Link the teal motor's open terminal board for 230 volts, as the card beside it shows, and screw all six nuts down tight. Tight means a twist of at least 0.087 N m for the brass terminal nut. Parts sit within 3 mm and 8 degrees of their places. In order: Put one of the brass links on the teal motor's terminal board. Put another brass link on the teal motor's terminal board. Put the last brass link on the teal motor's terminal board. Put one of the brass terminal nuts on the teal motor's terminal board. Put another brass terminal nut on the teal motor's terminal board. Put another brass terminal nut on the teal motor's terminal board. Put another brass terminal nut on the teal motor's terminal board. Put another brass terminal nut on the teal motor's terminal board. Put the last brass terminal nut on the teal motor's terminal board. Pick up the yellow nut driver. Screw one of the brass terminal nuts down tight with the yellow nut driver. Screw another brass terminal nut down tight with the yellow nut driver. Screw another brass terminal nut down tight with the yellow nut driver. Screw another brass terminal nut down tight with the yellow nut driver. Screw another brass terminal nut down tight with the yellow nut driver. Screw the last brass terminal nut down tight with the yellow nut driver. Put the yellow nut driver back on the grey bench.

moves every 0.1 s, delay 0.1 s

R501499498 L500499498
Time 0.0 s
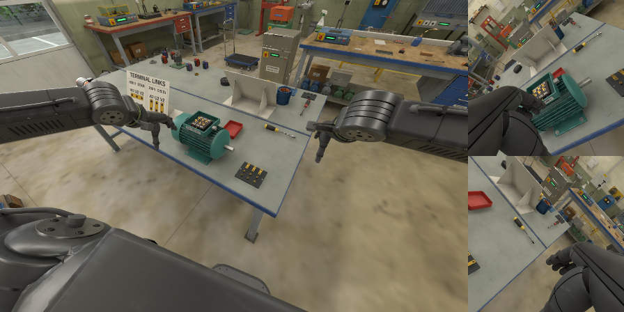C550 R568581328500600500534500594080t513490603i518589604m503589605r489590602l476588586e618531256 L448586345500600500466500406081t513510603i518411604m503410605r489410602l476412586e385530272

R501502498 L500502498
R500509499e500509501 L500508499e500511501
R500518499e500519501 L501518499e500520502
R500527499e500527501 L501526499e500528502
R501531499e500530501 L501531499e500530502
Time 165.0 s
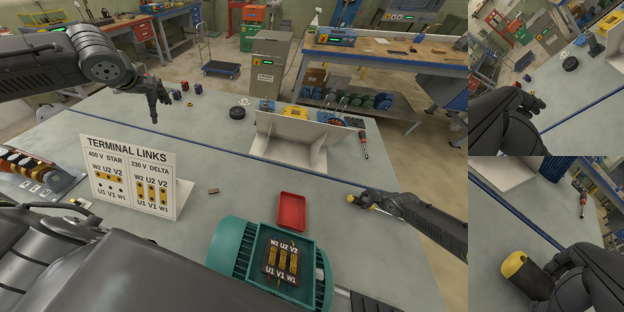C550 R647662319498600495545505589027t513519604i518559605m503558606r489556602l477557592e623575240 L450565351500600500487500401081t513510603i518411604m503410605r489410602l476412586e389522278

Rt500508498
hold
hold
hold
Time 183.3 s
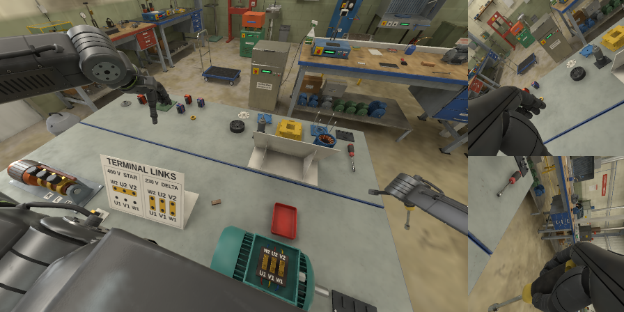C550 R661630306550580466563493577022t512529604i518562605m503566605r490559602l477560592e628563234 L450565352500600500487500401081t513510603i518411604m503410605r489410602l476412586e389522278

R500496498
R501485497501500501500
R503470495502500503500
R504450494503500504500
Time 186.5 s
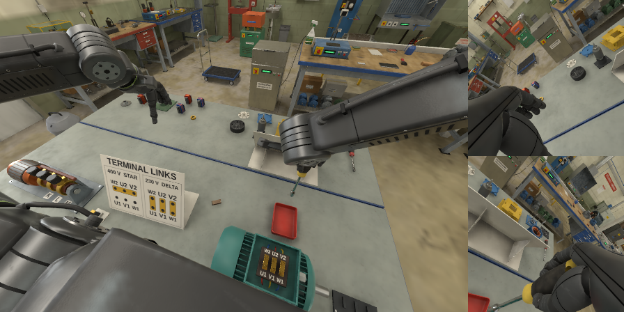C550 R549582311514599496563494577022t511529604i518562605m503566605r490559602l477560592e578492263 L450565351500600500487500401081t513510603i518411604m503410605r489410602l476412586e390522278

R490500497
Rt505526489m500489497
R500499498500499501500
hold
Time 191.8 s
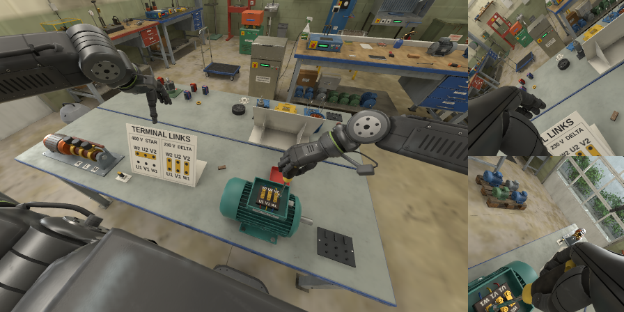C550 R548592312495600507400496491022t512529605i518562605m503565605r490559602l477560592e619537255 L450565352500600500487500401081t513510603i518411604m503410605r489410602l476412586e389522278

hold
hold
R501499497
hold
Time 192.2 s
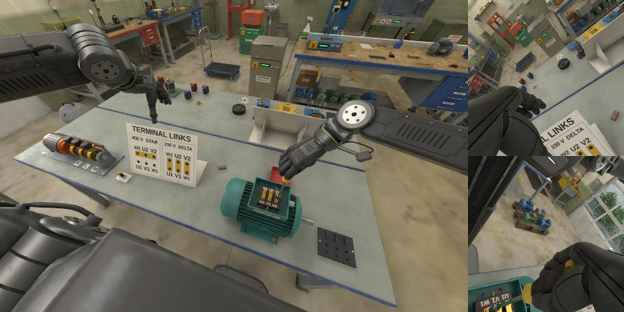C550 R548593312492600505406495465022t512529605i518562605m503565605r490559602l477560592e617541261 L450565351500600500487500401081t513510603i518411604m503410605r489410602l476412586e390522278

hold
hold
R499500500
hold
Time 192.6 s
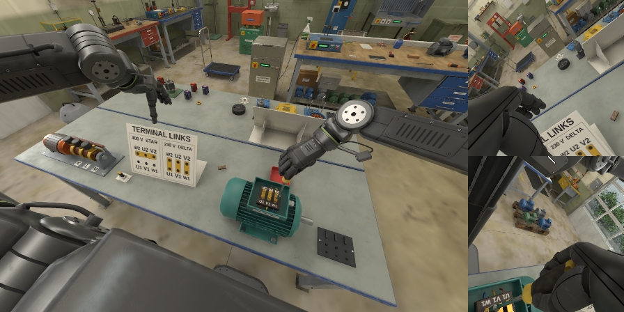C550 R548593312492600505406495465022t512529605i518562605m503565605r490559602l477560592e616541262 L450565351500600500487500401081t513510603i518411604m503410605r489410602l476412586e389522278

hold
hold
R501506498
R501512498501500501500
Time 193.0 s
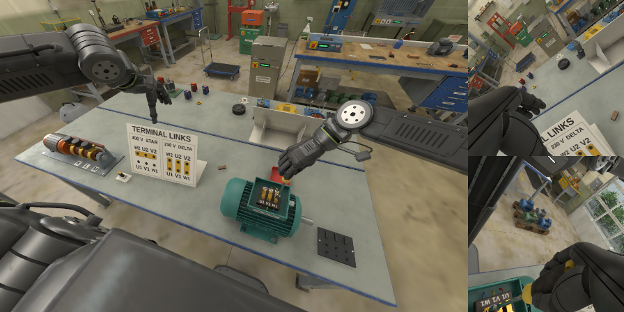C550 R548593313493600505406495465022t512529605i518562605m503565605r490559602l477560592e616541262 L450565351500600500487500401081t513510603i518411604m503410605r489410602l476412586e389522278

R501514498
R501510497501503500500
R500505496500522500500e510496486
R499503494500542499500e517485474
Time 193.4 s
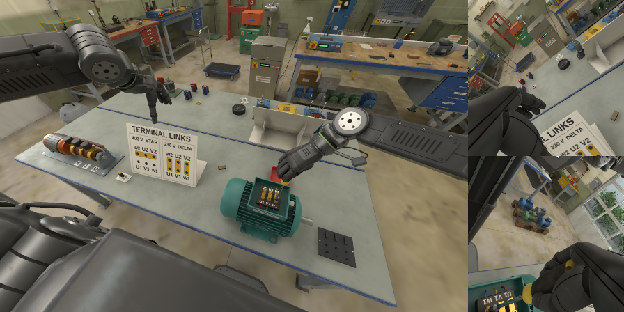C550 R548597312492599506406495466022t512529604i518562605m503565605r490559602l477560592e616544262 L450565351500600500487500401081t513510603i518411604m503410605r489410602l476412586e389522278

R499503493500556500500e518474468
R498503493501560500500e510463474
R497502494501556501500e500458484
R496502495500550501500e498473492
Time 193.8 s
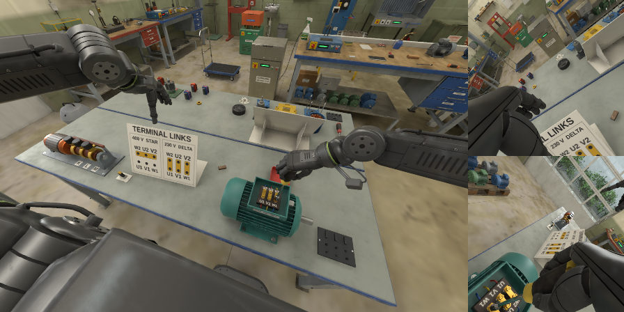C550 R548598312499600510405497530022t512529604i518562605m503565604r490559602l477560592e621536254 L450565352500600500487500401081t513510603i518411604m503410605r489410602l476412586e390522279

R495503496500546501500e499495499
R494503497500550501500
R494502499501558500500
R495502501502564500500e480516537
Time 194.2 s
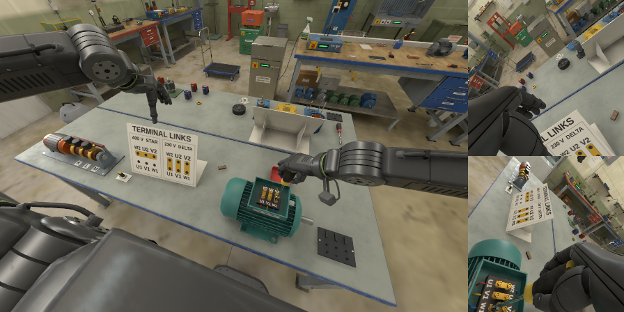C550 R547597310504600508430497571022t511529604i518562605m503565604r490559602l477560592e621530252 L450565352500600500487500401081t513510603i518411604m503410605r489410602l476412586e390522278

R494502502502567500500e465505550
R493502503501567501500e444481556
R493502503501567500500e421446553
R495502504501567499500e404428543
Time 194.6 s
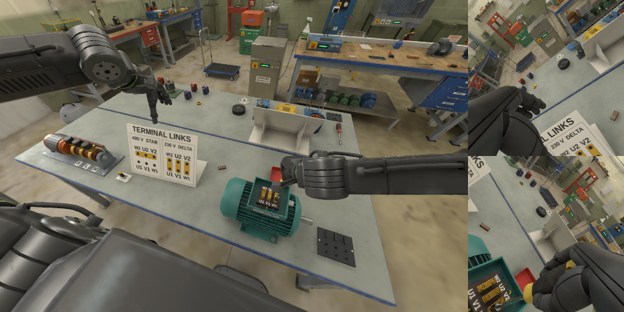C550 R544598311508600504498496600022t511529604i518562605m503565604r490559602l477560592e611532266 L450565352500600500487500401081t513510603i518411604m503410605r489410602l476412586e389522279

R498501505501567498500e400434529
R500496503501553498500e424455514
R501490501e458473502
R504488498500497499500e493482491
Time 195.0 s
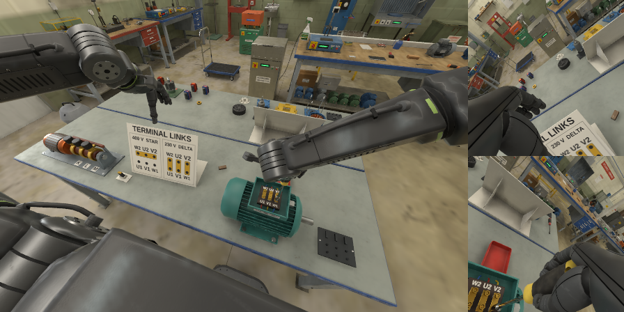C550 R544597313510600497571495571022t511528604i518562605m503565604r490559602l477560592e583511277 L450565352500600500487500401081t513510603i518411604m503410605r489410602l476412586e391522278

R505490495500466500500e520486482
R505495492500445500500e539490474
R504497491500436500500e551496468
R504498492500433500500e563509463
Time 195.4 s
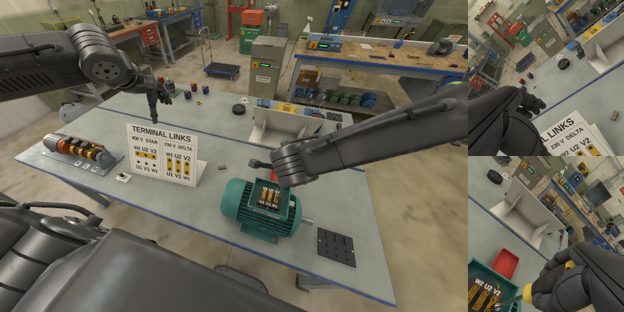C550 R544595312510599501540495592022t512528604i518562605m503565604r490559602l477560592e585505272 L450565351500600500487500401081t513510603i518411604m503410605r489410602l476412586e390522278

R504499493500433500500e575529460
R506499495500434501500e574542458
R509500496500435501500e559538460
R509499498501442502500e530513470
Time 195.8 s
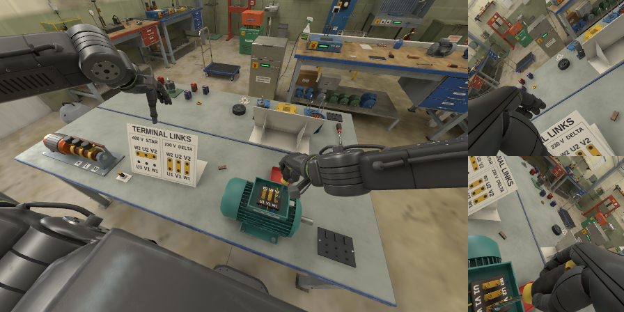C550 R545595310508600506472497596022t512528604i518562605m503565604r490559602l477560592e607512259 L450565352500600500487500401081t513510603i518411604m503410605r489410602l476412586e390522278

R506498499502453502500e503489485
R503496502502463502500e498491495
R501496504502468501500e512519497
R501498504501465501500e526556499
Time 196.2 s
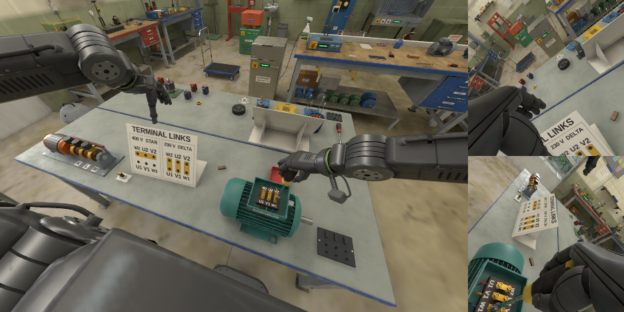C550 R547595310502600509420496559022t512528605i518562605m503565604r490559602l477560592e613513252 L450565351500600500487500401081t513510603i518411604m503410605r489410602l476412586e389522278

R505500503500454500500e525575506
R508500502500443501500e511567516
R508499502500435502500e493550529
R503498502500441503500e483530533
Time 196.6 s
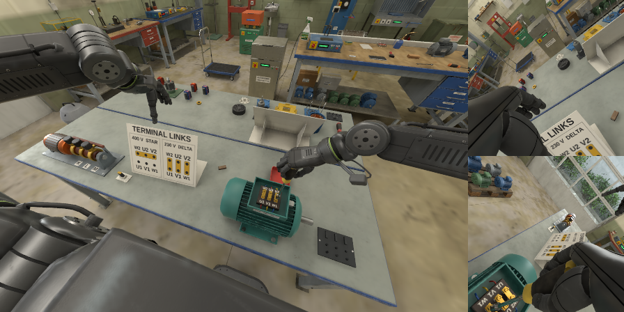C550 R548594312498600509400497509022t512528605i518562605m503565604r490559602l477560592e620533253 L450565352500600500487500401081t513510603i518411604m503410605r489410602l476412586e389522278

R499497501500460502500
hold
hold
hold
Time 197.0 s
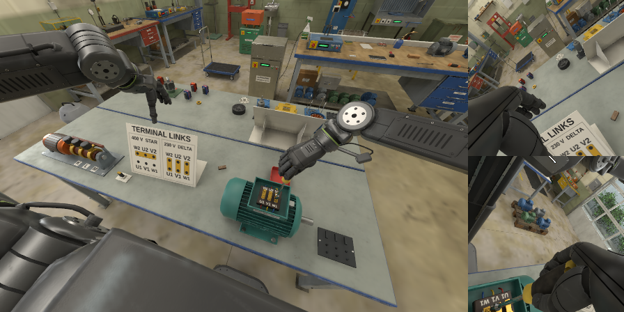C550 R548594312491599506406494466022t512528605i518562605m503565604r490559602l477560592e617540261 L450565351500600500487500401081t513510603i518411604m503410605r489410602l476412586e390522277

hold
hold
R500506500500500499500
R498511500500500497500
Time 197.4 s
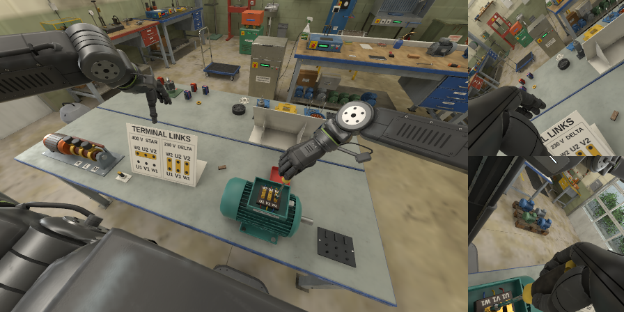C550 R548594312492599506407495465022t512528605i518562605m503565604r490559602l477560592e616540262 L450565351500600500487500401081t513510603i518411604m503410605r489410602l476412586e389522278

R498512499
R499509498500504498500
R500505496500522500500
R500503494500543500500e517485474
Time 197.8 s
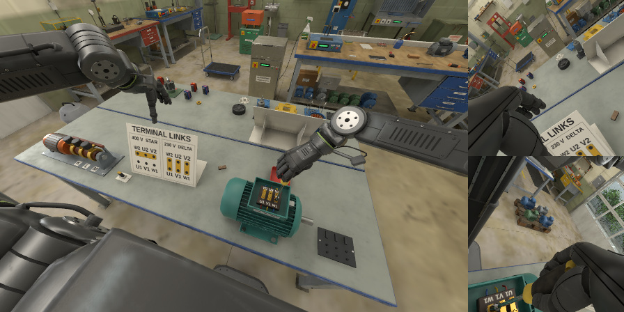C550 R548597313494600506406497466022t512528604i518562605m503565604r490559602l477560592e616541263 L450565351500600500487500401081t513510603i518411604m503410605r489410602l476412586e390522278

R500503494500557500500
R499503494500560500500
R497502495500555501500e494449487
R496502496500547501500e488453495
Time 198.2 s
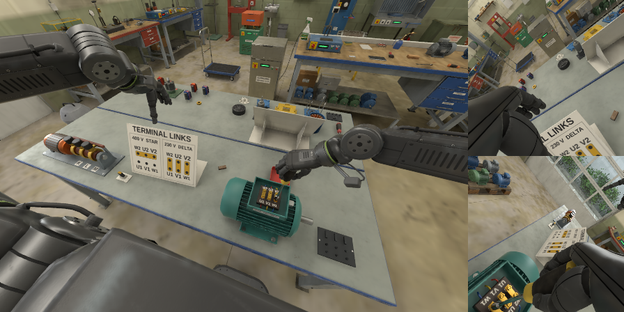C550 R548598312501600508405498530022t511529604i518562605m503565604r490559602l477560592e620534255 L450565352500600500487500401081t513510603i518411604m503410605r489410602l476412586e389522279

R496503495500541501500e493478499
R496503496500543500500e503510502
R496502497500552500500e503525511
R497502500501561500500e491525526
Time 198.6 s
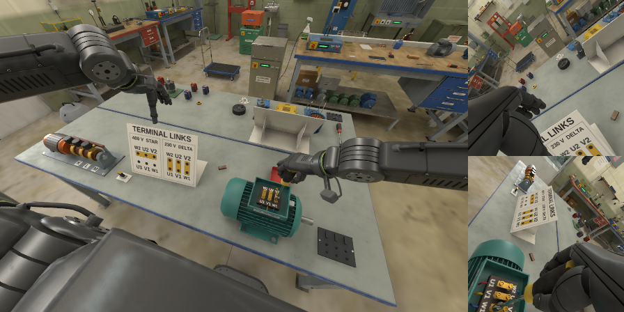C550 R546598311505600506432499573022t511529604i518562605m503565604r490559602l477560592e619524253 L450565352500600500487500401081t513510603i518411604m503410605r489410602l476412586e390522278

R496502502502566501500e474510540
R495502503502568500500e453487550
R494502503501568500500e433464551
R495502503500568499500e417450545
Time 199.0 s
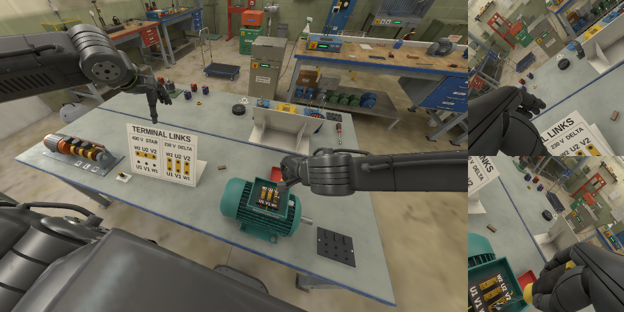C550 R544598311507600502501498600022t511528604i518561605m503565604r490559602l477560592e611528264 L450565352500600500487500401081t513510603i518411604m503410605r489410602l476412586e389522279

R497502503500567498500t506525490m501490497e409446533
R499499502501559498500e415453519
R500492501501539498500e439462504
R502489499501511499500e469471493
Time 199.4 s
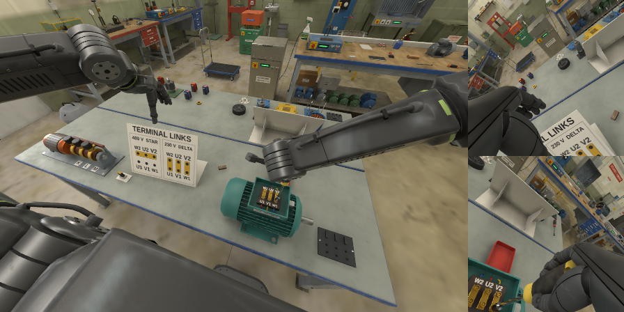C550 R544598312507600497563498577022t512528605i518561605m504565604r490559602l477560592e585511276 L450565352500600500487500401081t513510603i518411604m503410605r489410602l476412586e390522278

R503490497500478500500e506482485
R504495494500453500500t503526489
R505499492500439500500
R504500492500434500500e561509470
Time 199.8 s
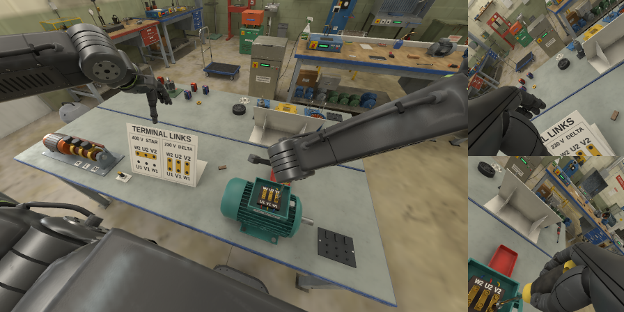C550 R544595312508600498556497583022t514528605i518561605m504564604r490559602l477560592e582503271 L450565351500600500487500401081t513510603i518411604m503410605r489410602l476412586e390522278

R504500493500432500500e575528465
R505501495500432501500e578544462
R507501497500433501500t502526489e567543462
R508501498501438501500e536518471
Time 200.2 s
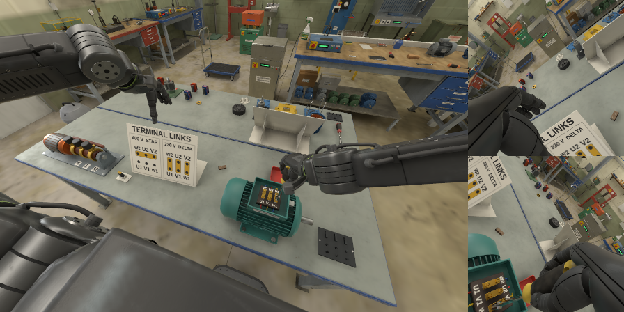C550 R545596311507600503471499596022t514528605i518561605m504564604r490559602l477560592e604510261 L450565352500600500487500401081t513510603i518411604m503410605r489410602l476412586e390522278

R506500499502449502500e505490484
R503498501502461502500e492482494
R501497503502469501500
R501498503501472501500e522537497
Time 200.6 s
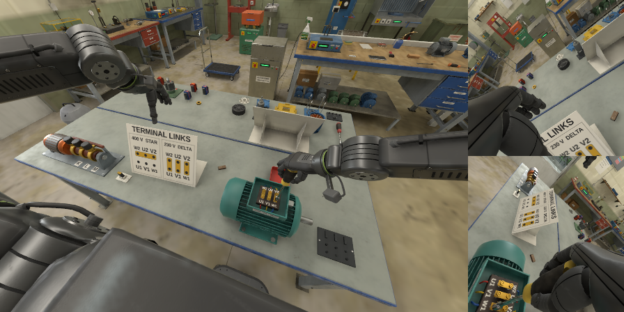C550 R546596310503600507422498563022t513528605i518561605m504564604r490559602l477560592e611512254 L450565351500600500487500401081t513510603i518411604m503410605r489410602l476412586e389522278

R503500502500464501500
R507501501500451501500
R508501501500440501500
R505500502500434502500
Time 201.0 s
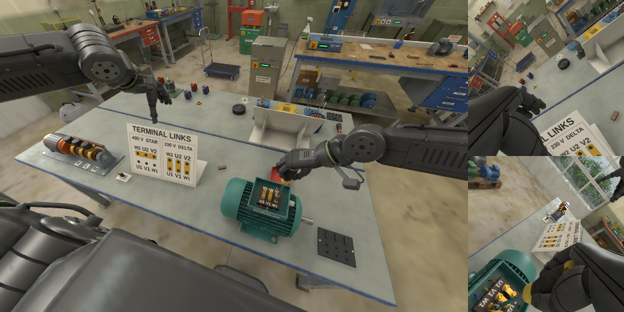C550 R548596312500600508402499522022t513528605i518561605m504564604r490559602l477560592e619527254 L450565352500600500487500401081t513510603i518411604m503410605r489410602l476412586e389522278

R500502502500446502500e484529530
R497505501500467502500
R497506498500500500500
R499504495500532499500e511490483
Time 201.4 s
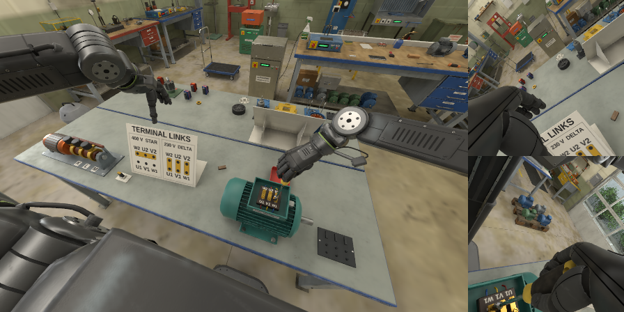C550 R548597312494600506406496467022t513528605i518561605m504564604r490559602l477560592e616540262 L450565351500600500487500401081t513510603i518411604m503410605r489410602l476412586e390522277

R500503493500553499500e516477472
R500503493501561499500e509461474
R498502495501558500500e496448484
R497502497501549501500
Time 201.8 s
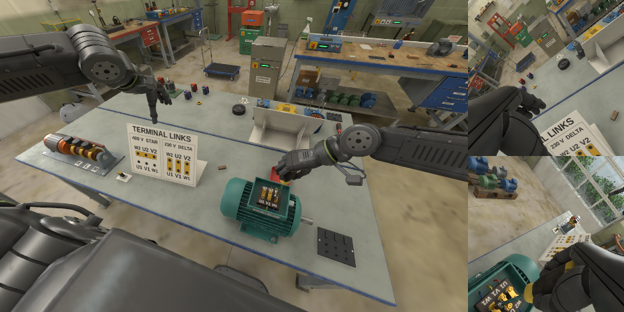C550 R548598312501600508403499523022t511528605i518561605m504565604r490559602l477560592e619534256 L450565352500600500487500401081t513510603i518411604m503410605r489410602l476412586e389522279

R496502497500541502500e483456499
R496503496499535501500e495489500
R496503496499540500500e505518504
R497503497500551500500e505532513
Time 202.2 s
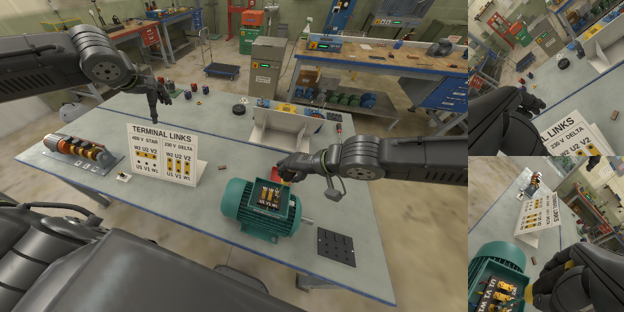C550 R547598311504600507425498566022t510528605i518561605m504565604r490559602l477560592e616519254 L450565352500600500487500401081t513510603i518411604m503410605r489410602l476412586e390522278

R497502500502561500500
R496502502503567501500t507526489m500490498e472508541
R494502503502568500500e448482550
R493502503501568500500e427459549
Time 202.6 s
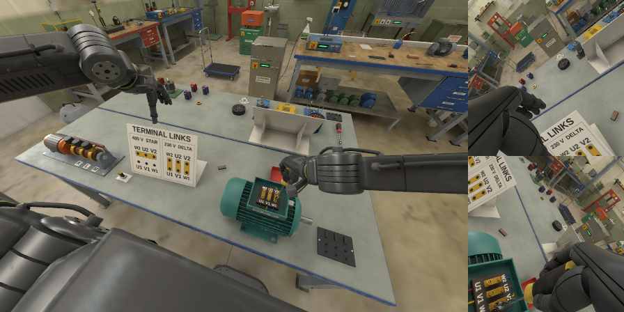C550 R545598311507600503486498599022t511528605i518561605m504565604r490559602l477560592e614527261 L450565352500600500487500401081t513510603i518411604m503410605r489410602l476412586e389522279

R494502504501567499500e412448541
R497502504501567498500e405449529
R499498503501556498500e417456515
R501491501501535499500e445468502
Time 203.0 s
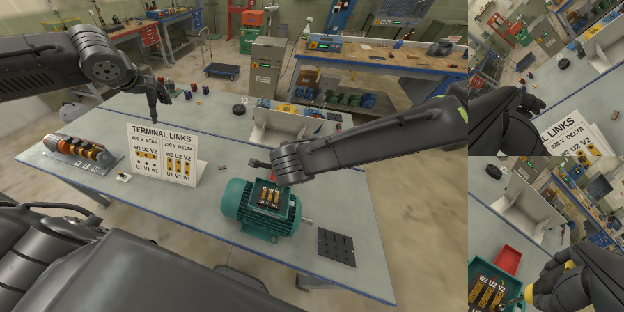C550 R544598312508600497560498580022t510528605i518561605m504565604r490559602l477560592e589512275 L450565352500600500487500401081t513510603i518411604m503410605r489410602l476412586e390522278

R503488499502504500500e481477491
R504490497501472500500
R504494494501449500500e544500480
R504497492500437500500e559507474
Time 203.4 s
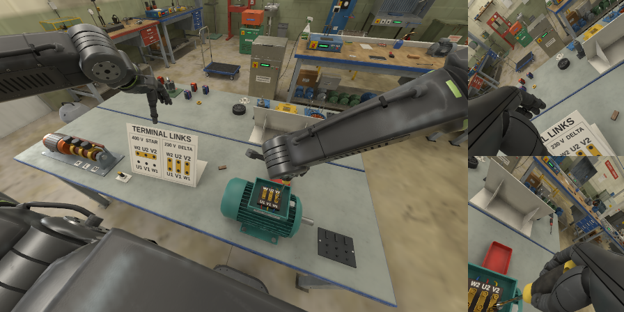C550 R544595312508600497560497580022t513528605i518561605m504564604r490559602l477560592e578502272 L450565351500600500487500401081t513510603i518411604m503410605r489410602l476412586e390521278

R504498492500433500500e571520469
R505499494500432500500e578533463
R505499496501433501500e573541461
R507500497500433501500e556533463
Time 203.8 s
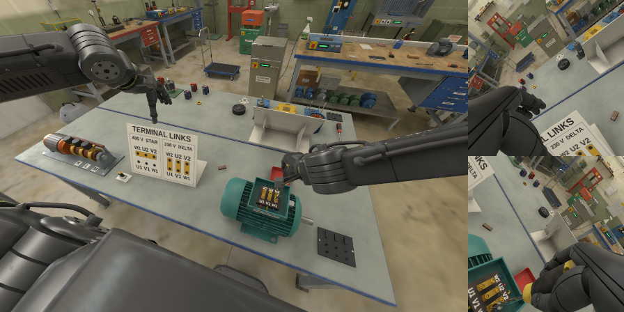C550 R545595311508600502496499600022t513528605i518561605m504564604r490559602l477560592e600507263 L450565351500600500487500401081t513510603i518411604m503410605r489410602l476412586e390522278

R507499497501439501500e527508472
R505498499501450502500e503488485
R503496502502462502500e500494494
R501496504502469502500e514522497
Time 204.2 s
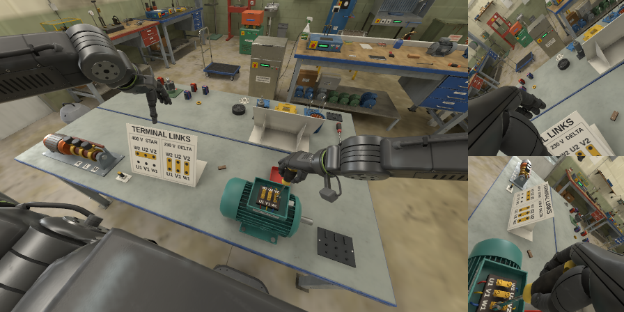C550 R546595310504600506426499568022t513528605i518561605m504564604r490559602l477560592e612513253 L450565351500600500487500401081t513510603i518411604m503410605r489410602l476412586e389522278

R501498503501468501500e528553498
R505500501500456501500
R507500501500444501500
R506499502500436502500
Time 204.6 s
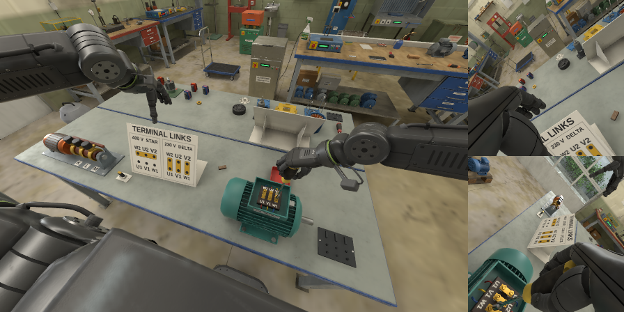C550 R547594312501600508405499531022t513528605i518561605m504564604r490559602l477560592e619525253 L450565352500600500487500401081t513510603i518411604m503410605r489410602l476412586e390522278

R502498502500438502500t502527488m500492498
R499498501500456502500
R498498500
hold
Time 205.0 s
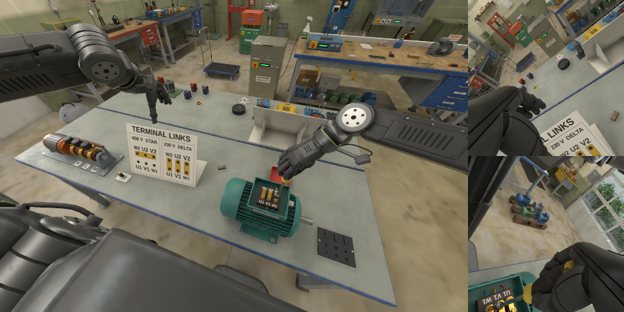C550 R548594312494600506405496468022t512528605i518561605m503565604r490559602l477560592e617540261 L450565351500600500487500401081t513510603i518411604m503410605r489410602l476412586e389522277

hold
hold
hold
R501501499
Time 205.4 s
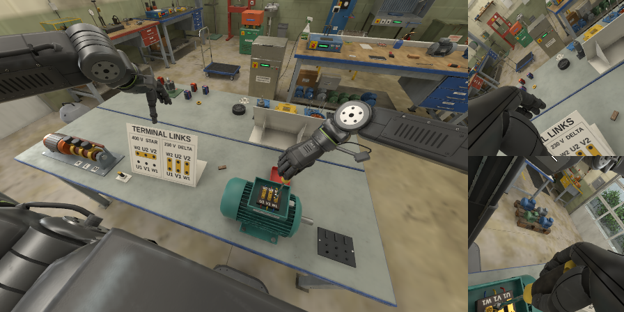C550 R548594312494600506406496465022t512528605i518561605m503565604r490559602l477560592e616541262 L450565351500600500487500401081t513510603i518411604m503410605r489410602l476412586e389522278

R500506499499500498500
R499511499499500496500
R499512499499500496500e494498507
R500509498499504498500
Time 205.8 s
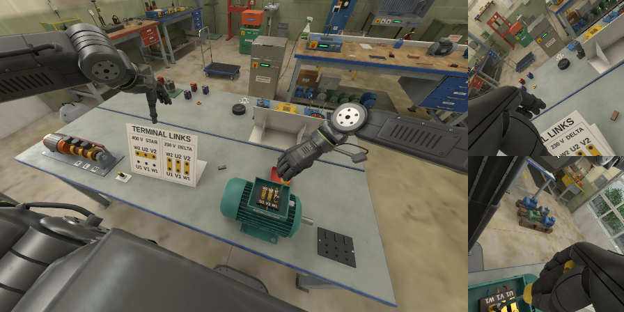C550 R548596312496600505406498465022t512528605i518561605m503565604r490559602l477560592e615541263 L450565351500600500487500401081t513510603i518411604m503410605r489410602l476412586e389522278

R500505497500522499500
R500503495500544499500
R499503495501559499500e516473471
R498503495501564500500e506456476
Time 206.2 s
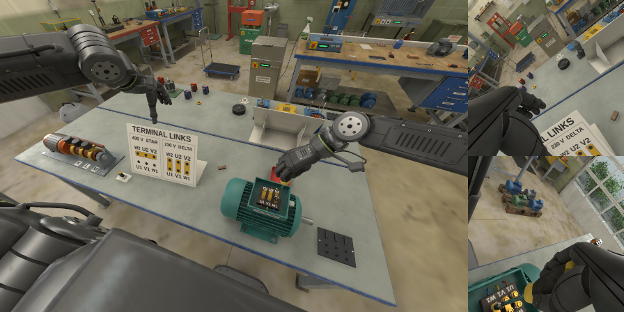C550 R548598312500600505401501486022t511528605i518561605m503565604r490559602l477560592e617539261 L450565351500600500487500401081t513510603i518411604m503410605r489410602l476412586e390522278

R497503496501559501500e494447486
R497503495500551502500e489458494
R496503495500546502500e494482499
R496503496500549501500e498505505
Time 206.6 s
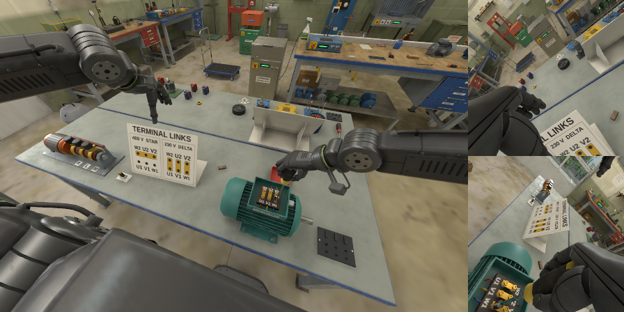C550 R547598312504600504419501559022t511528605i518561605m503565604r490559602l477560592e617524255 L450565352500600500487500401081t513510603i518411604m503410605r489410602l476412586e390522279

R496502499500556500500t506526489e496517516
R497502501501563500500e486516528
R496502502502567500500e471507540
R495502502502568500500e450484546
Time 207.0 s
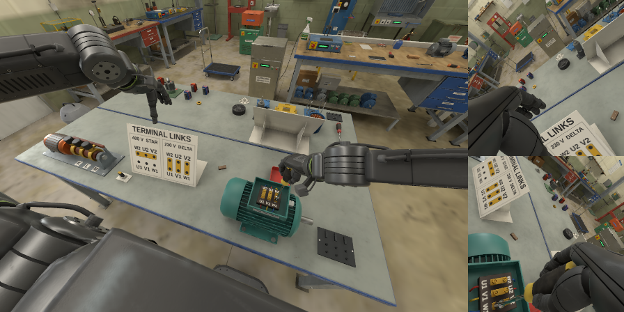C550 R546598311505600500472501596022t512528605i518561605m503565604r490559602l477560592e615526258 L450565352500600500487500401081t513510603i518411604m503410605r489410602l476412586e390522279

R494502503501568500500e430462545
R496502503500568499500e415448538
R498502503500568499500e409449527
R500497502501553498500e428461514
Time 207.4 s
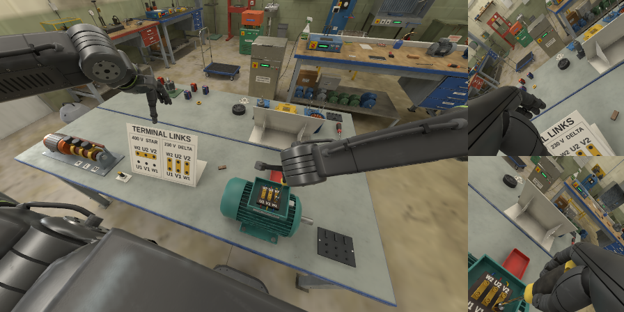C550 R544598312504600497540501591022t512528605i518561605m503565604r490559602l477560592e596516272 L450565352500600500487500401081t513510603i518411604m503410605r489410602l476412586e390522278

R501490501e455472501
R502488499501496499500e488479489
R504490496500466500500e519486482
R504495493500444500500e546501478
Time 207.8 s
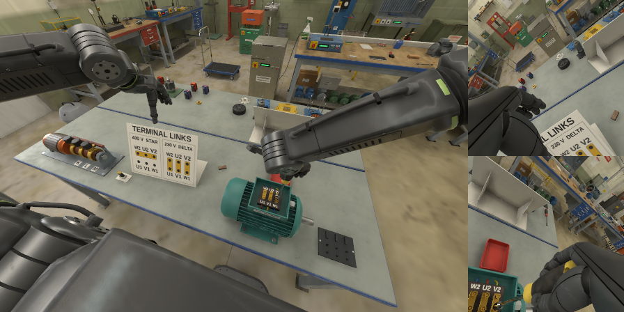C550 R544596313504600496575500566022t513528605i518561605m503565604r490559602l477560592e579504274 L450565351500600500487500401081t513510603i518411604m503410605r489410602l476412586e391521278

R503497492500435500500
R503499493500432501500e569521468
R504499494500432501500t503527488m501492499e571532464
R505499496500433501500e568542464
